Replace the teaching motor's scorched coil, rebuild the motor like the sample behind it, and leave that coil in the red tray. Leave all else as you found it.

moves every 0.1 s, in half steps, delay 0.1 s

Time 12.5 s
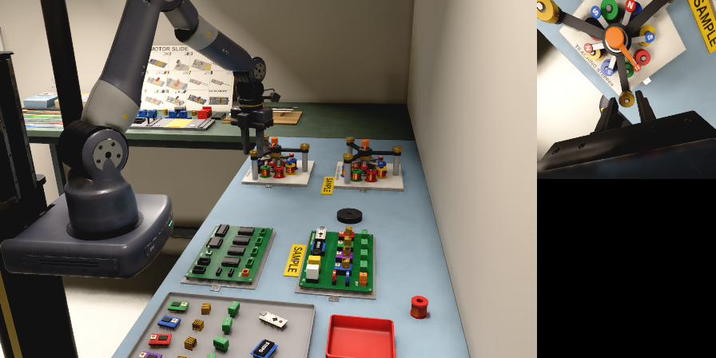C522 R484616586500600500569500428034e438505539

R499498498502618499500
R499498498500616500500
R499500498500616500500
R498500499502618499500
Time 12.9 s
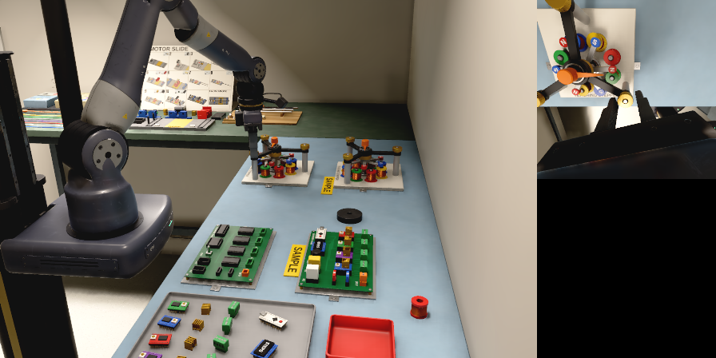C522 R484616586500600500487500401034e438505539

R498498499502616499500
R499498498502616499500
R499498498502616499500
R499498498500618500500
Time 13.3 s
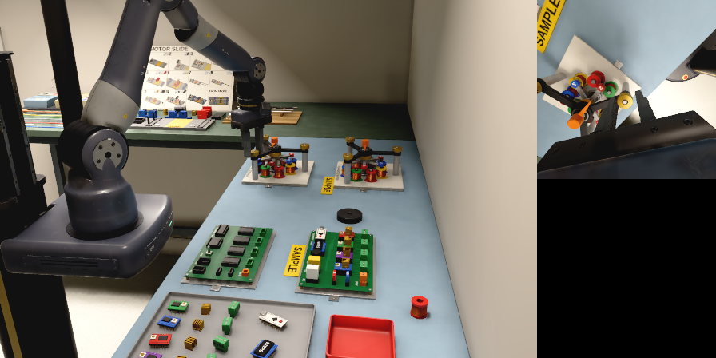C522 R484616586500600500415500448034e438505538

R499498498500618500500
R500500500502610499466
R498500499502568499500
hold
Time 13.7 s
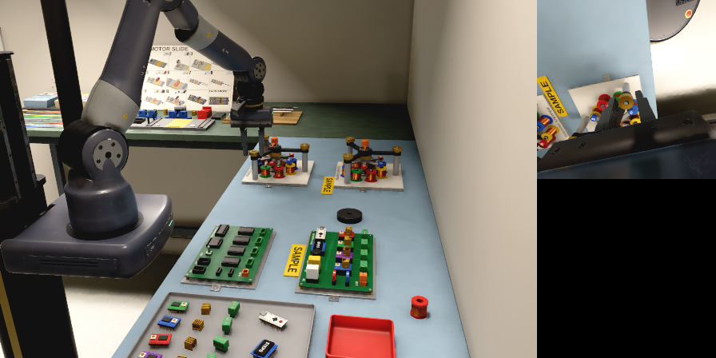C522 R485616586501600500404500527026e438505538

hold
R495498497500492500500
R495498497498450501500
R495498497498404501500
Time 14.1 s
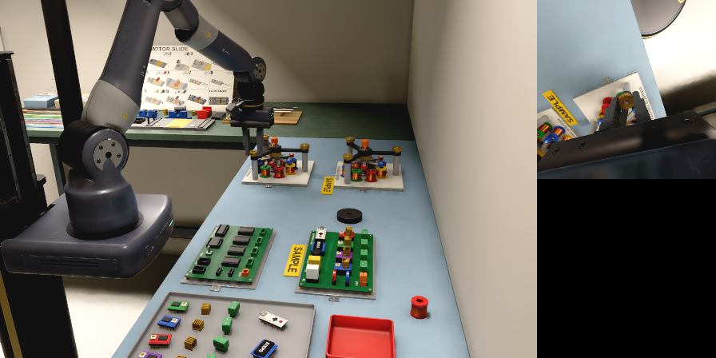C522 R485616586501600500403500525024e438505538

R495498497498384501500
R495498497498382501500
R495498497498380501500
R495498497498380501500
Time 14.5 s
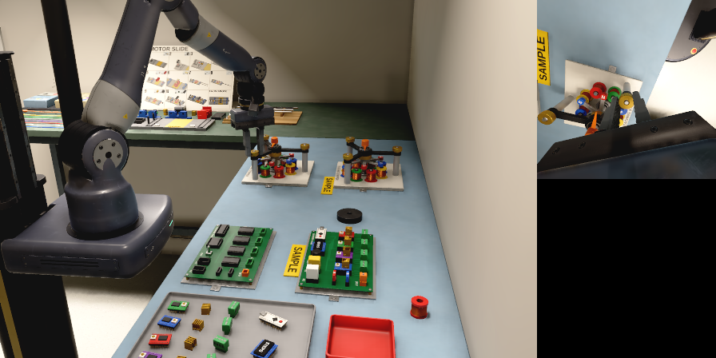C522 R485616586501600500417501444024e438505538

R495498497498380501500
R495498497498380501500
R493498498498380501500
R493498496498380501500
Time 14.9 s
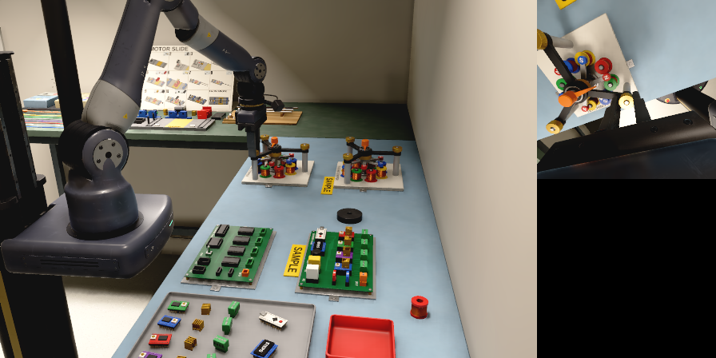C522 R485616586501600501492501400024e438505538

R493498496498378501500
R495498495496378501500
R495498495496382501500
R495498495498380501500
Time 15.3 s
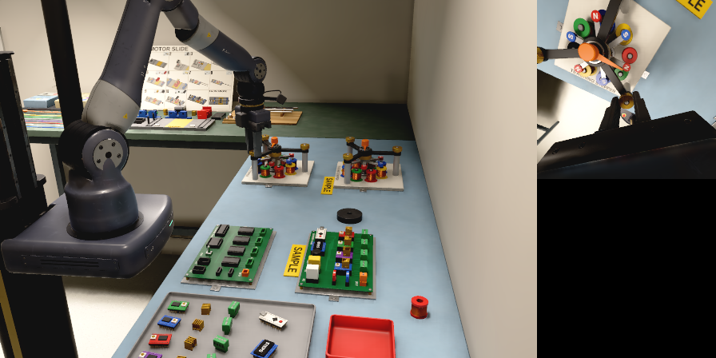C522 R485616587500600501572500431024e438505538

R495498495498378499500
R495498495498380499500
R495498495498380499500
R495498495498380499500
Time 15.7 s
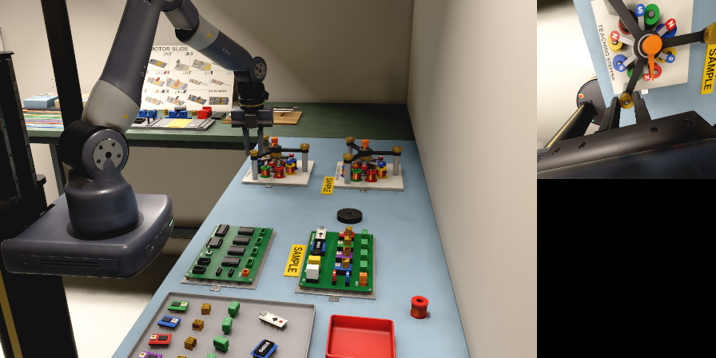C522 R485616587500600501599500513024e438505538

R497498495498380499500
R497498495498380499500
R497498495498380499500
R497498495498380501500
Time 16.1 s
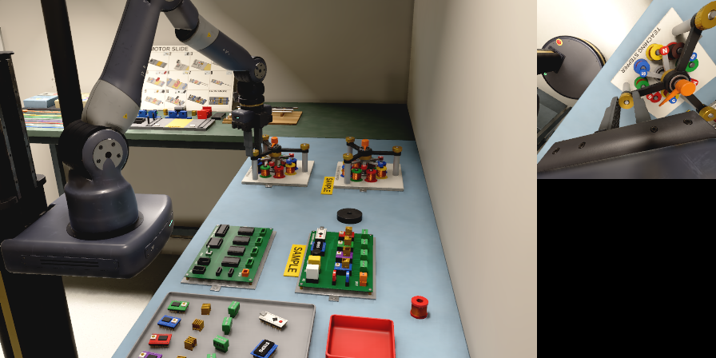C522 R485616586500600501552499586024e438505538

R497498495498380501500
R497498497498386501500
R497498497498430501500
R497498497498474501500
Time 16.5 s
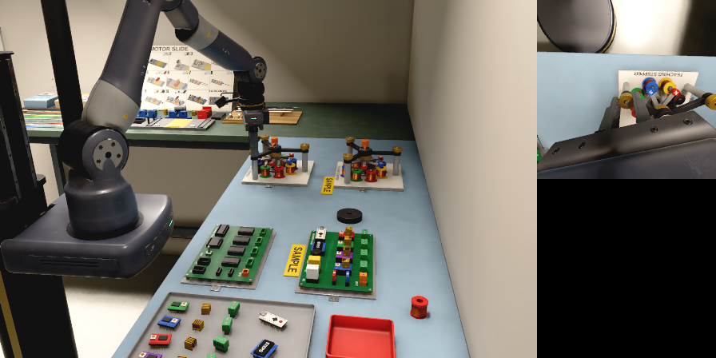C522 R485616586500600501472499596024e438505538

hold
hold
R497498497500548500510
R497498497500598500509
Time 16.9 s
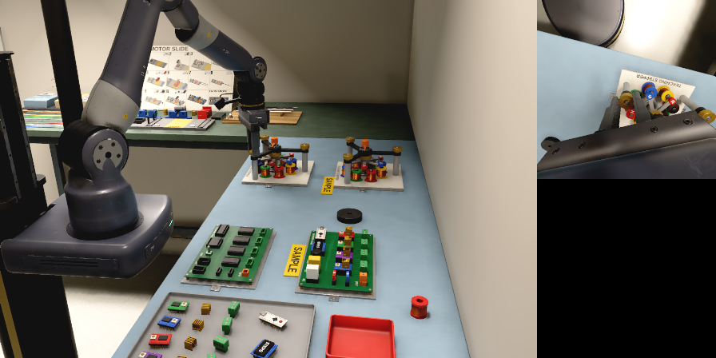C522 R485616586500600501472499596024e438505538

R497498497500616500500
R499500498500616500500
R499500498500618500500
R499498498500618500500
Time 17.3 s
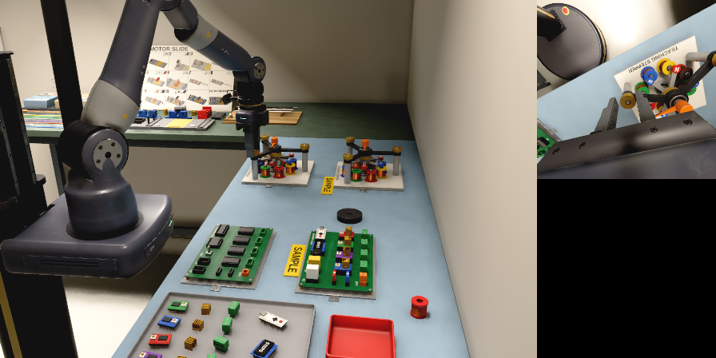C522 R484616586500600500556500583033e438505538

R499498498500618500500
R499498498500618500500
R498498499502616499500
R498498499502616499500
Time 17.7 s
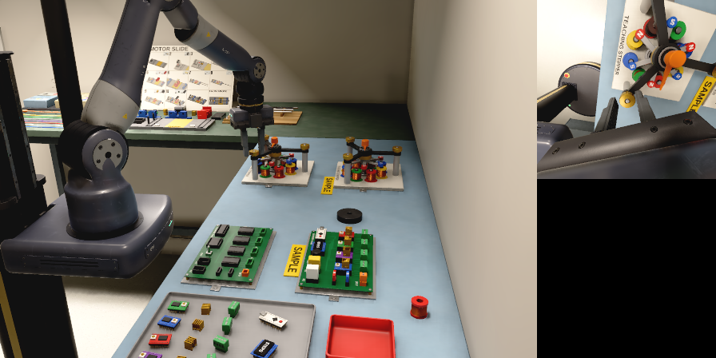C522 R484616586500600500600500509033e438505538

R499500498501618502500
R500500500501616502500
R499498498502618499500
R499498498502620499500
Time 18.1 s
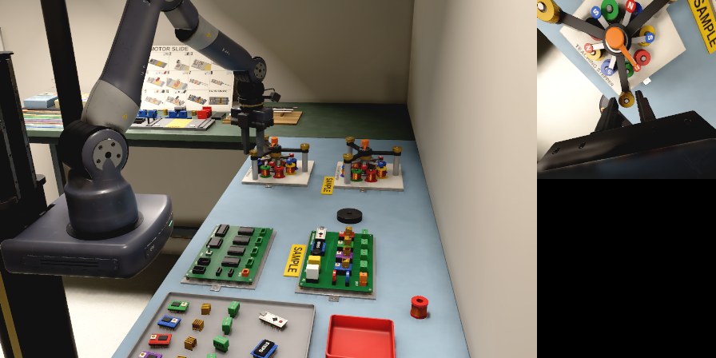C522 R484616586500600500569500428033e438505538

R499498498500618500500
R499500498500616500500
R498500499500618500500
R498498499502616499500
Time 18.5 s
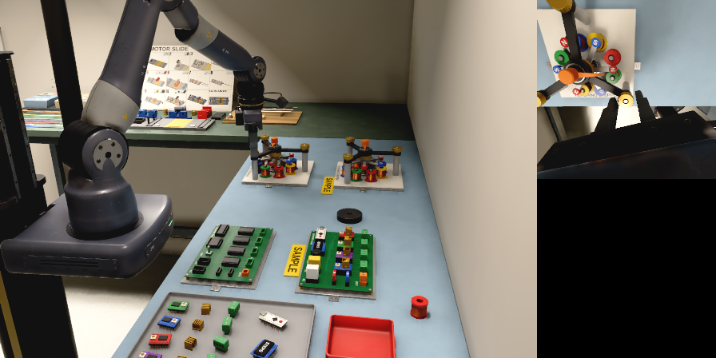C522 R484616586500600500487500401033e438505538

R499498498502618499500
R499498498502618499500
R499500498500618500500
R499498498500616500500
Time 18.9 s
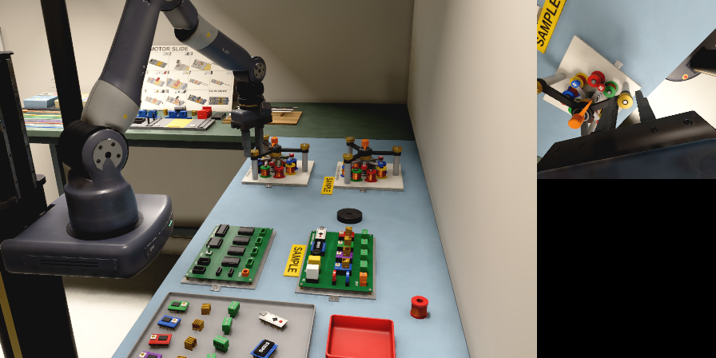C522 R484616586500600500415500448033e438505538

R499498498502618499500
R498498499502610499467
R498500499500566500500
R499500498500524500500
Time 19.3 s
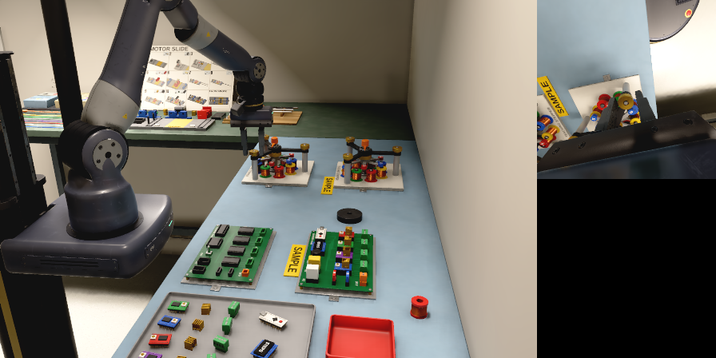C522 R484616586500600500404500527028e438505538

hold
R498500499500490500500
R498498499500448500500
R496498499500406500500
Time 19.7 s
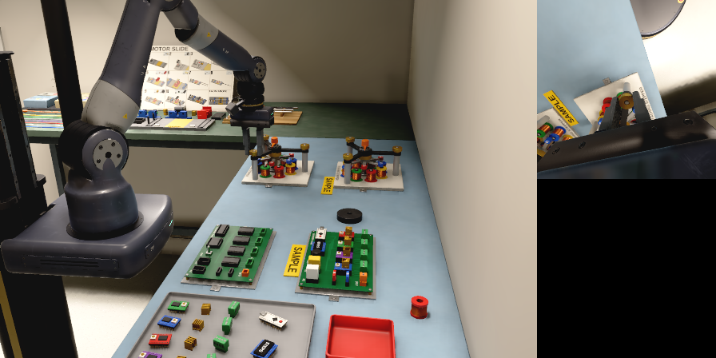C522 R485616586500600500403500524024e438505538

R496498499500386500500
R496498499498380501500
R496498499498378501500
R495498497500380500500
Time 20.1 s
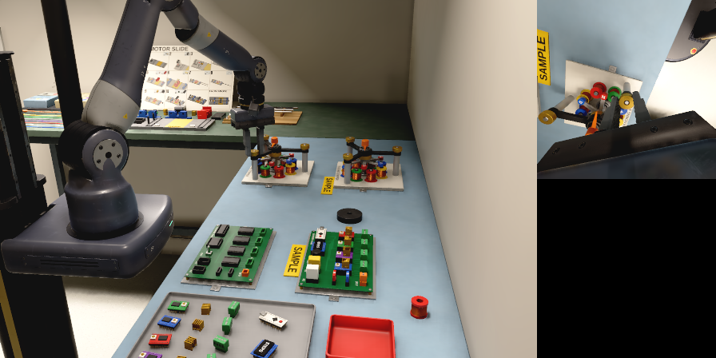C522 R485616586500600500417500444024e438505538

R493498498500380500500
R493498498498380501500
R493498498498380501500
R493498496498380501500
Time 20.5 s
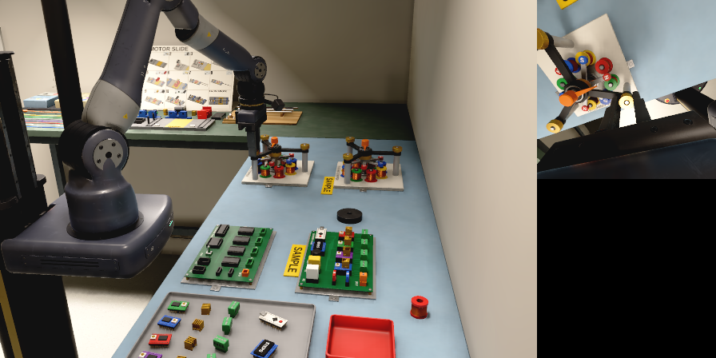C522 R485616586501600501492501400024e438505538

R493498496498382501500
R493498496498380501500
R493498496496380501500
R494498493496380501500
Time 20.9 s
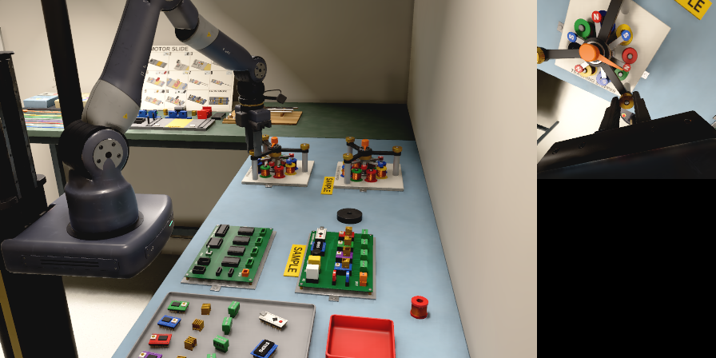C522 R485616587500600501573501432024e438505538

R494498493498382499500
R494498493498382499500
R494498493496380499500
R496498493496378499500
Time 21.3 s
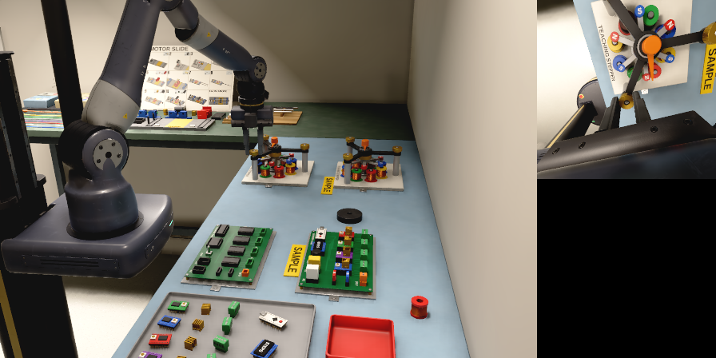C522 R485616587500600501599500513024e438505538

R496498493498380499500
R497498495498380499500
R497498495498380499500
R497498495498380499500
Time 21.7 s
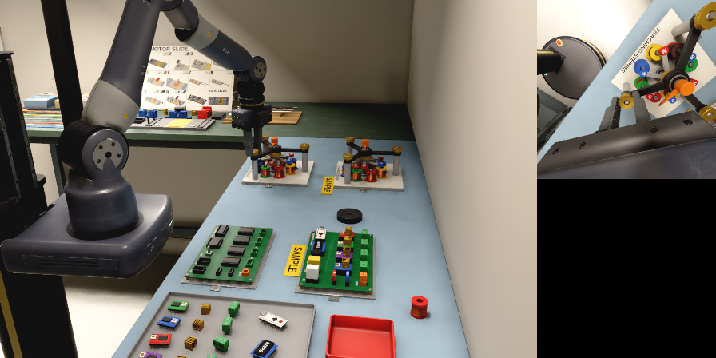C522 R485616587500600501551499586024e438505538

R498498494498380501500
R498498494498388501500
R499498496498432499500
R497498497500482500510
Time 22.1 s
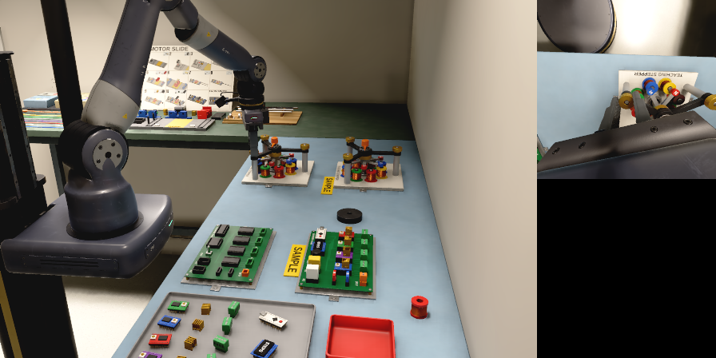C522 R484616586500600501473499596024e438505538

R497498497500544500509
R497498497498592501500
R499498496500612500500
R499498496500616500500
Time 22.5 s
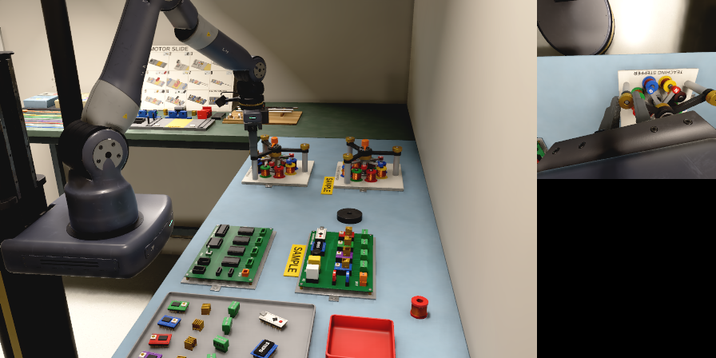C522 R484616586500600500514500599028e438504538

R499498498500618500500
R498500499500618500500
R498500499500618500500
R499498498500618500500
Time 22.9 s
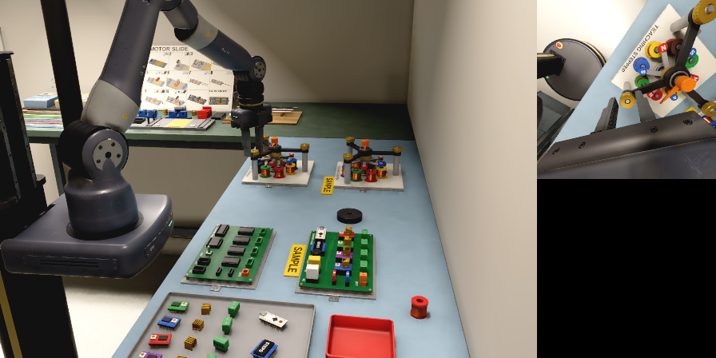C522 R484616586500600500586500550033e438505538

R499498498502616499500
R499500498502618499500
R499500498502618501500
R499498498501616502500
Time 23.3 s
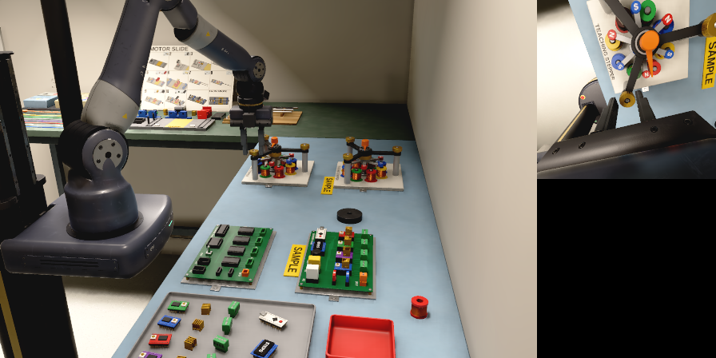C522 R484616586500600500593500464033e438505538

R499498498500618500500
R498498499500616500500
R498498499502616499500
R499498498502616499500
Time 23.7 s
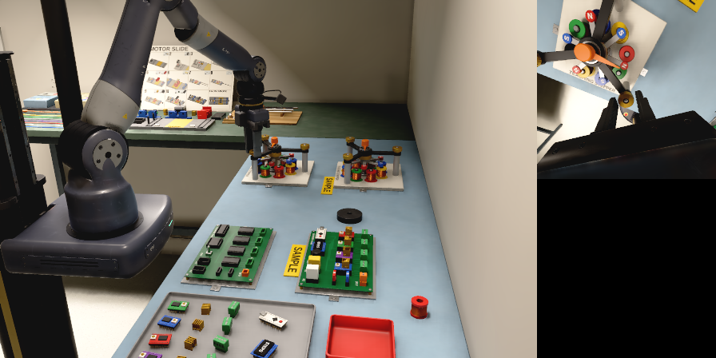C522 R484616586500600500531500405033e438505538

R499500498500618500500
R499500498500616500500
R499498498502618499500
R499498498502618499500
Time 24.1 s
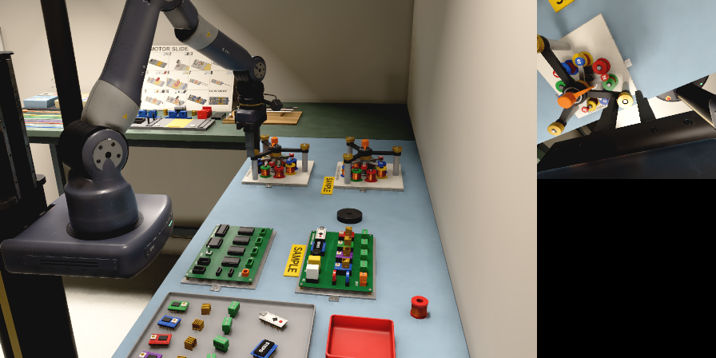C522 R484616586500600500445500416033e438505538

R498498499500618500500
R498500499500616500500
R499500498502618499500
R499498498502610499467
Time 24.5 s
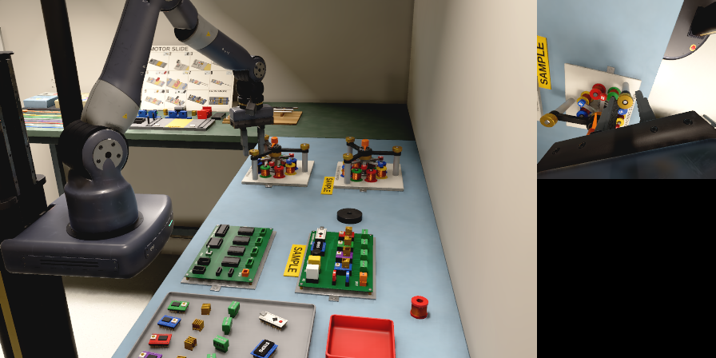C522 R484616586500600500401500490033e438505538

R499498498500568500500
R499498498500522500500
hold
hold
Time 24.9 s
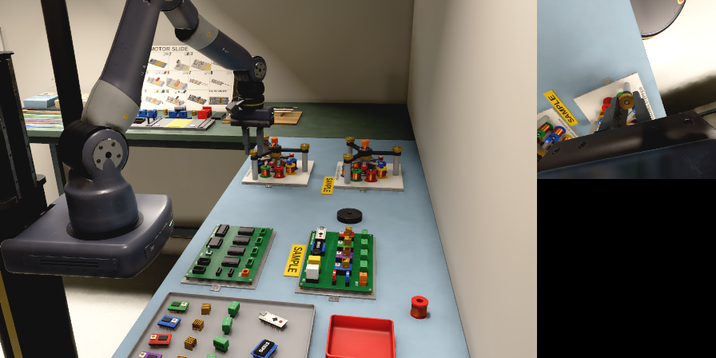C522 R485616586500600500405500532025e438505538

hold
R498498499500450500500
R498498499500400500500
R496498499500382500500
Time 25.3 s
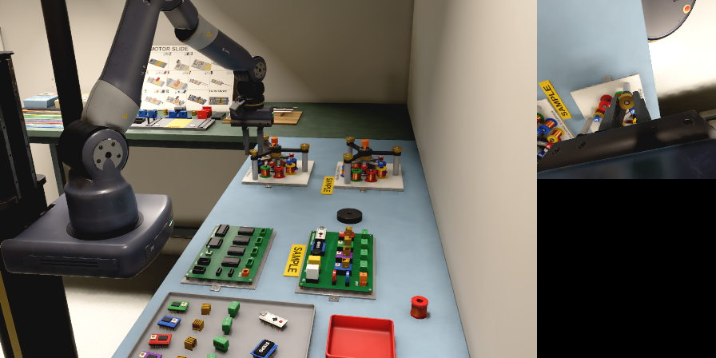C522 R485616586500600500400500496025e438505538

R496498499498382501500
R496498499498380501500
R496498499500380500500
R494498500500380500500
